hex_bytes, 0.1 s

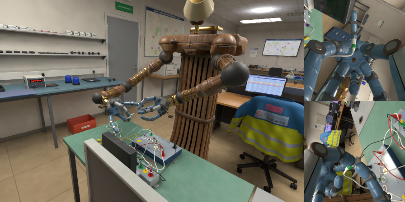R -113 385 870, 83 22 -52, 7 87 48, 4, tips 0 -11 163, 116 -1 177, 2 12 163, -115 0 177. L -44 363 900, -89 26 -36, 27 -34 -90, 38, tips 0 28 179, 29 0 179, 0 -29 179, -28 0 179. Base. Camera 661, 2 30 95, 100 -5 0

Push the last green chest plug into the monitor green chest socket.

800800800800800800FFF8008008008008008008008008008008008007E77D789D82C7A680ACE4800800800800800800800800800800800800800800800
